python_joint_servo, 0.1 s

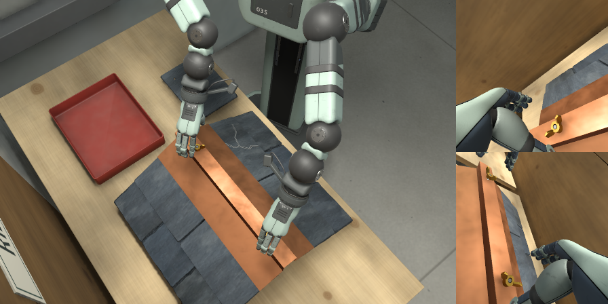R joints 132 9 53 102 46 2 -8, 537 -19 1047, 0 1 -100, 98 18 0, 81, tips 12 -11 103, 17 85 105, 3 90 105, -10 90 102. L joints 128 -8 -30 75 -32 -13 14, 661 255 1047, 0 0 -100, -100 4 0, 81, tips 13 10 103, 18 -89 104, 3 -89 105, -10 -90 102. Torso joints 760. Base. Camera 973 325 2037, -40 -23 -89, -48 88 -1
right.servo_j([2.308, 0.158, 0.916, 1.786, 0.811, 0.039, -0.133])
right.gripper.move(0.081)
right.move_thumb(0.012, -0.011, 0.103)
right.move_index(0.017, 0.085, 0.105)
right.move_middle(0.003, 0.090, 0.105)
right.move_ring(-0.010, 0.090, 0.102)
left.servo_j([2.235, -0.137, -0.520, 1.315, -0.562, -0.227, 0.237])
left.gripper.move(0.081)
left.move_thumb(0.013, 0.010, 0.103)
left.move_index(0.018, -0.089, 0.104)
left.move_middle(0.003, -0.089, 0.105)
left.move_ring(-0.010, -0.090, 0.102)
torso.move(0.760)
base.move(0.000, 0.000, 0.000)

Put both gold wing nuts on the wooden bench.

right.servo_j([2.303, 0.168, 0.911, 1.787, 0.791, 0.041, -0.165])
right.gripper.move(0.078)
right.move_thumb(0.012, -0.003, 0.104)
right.move_index(0.017, 0.084, 0.105)
right.move_middle(0.003, 0.086, 0.105)
right.move_ring(-0.010, 0.086, 0.102)
left.servo_j([2.234, -0.145, -0.516, 1.321, -0.548, -0.225, 0.253])
left.gripper.move(0.079)
left.move_thumb(0.013, 0.002, 0.104)
left.move_index(0.018, -0.086, 0.105)
left.move_middle(0.003, -0.084, 0.105)
left.move_ring(-0.010, -0.087, 0.102)
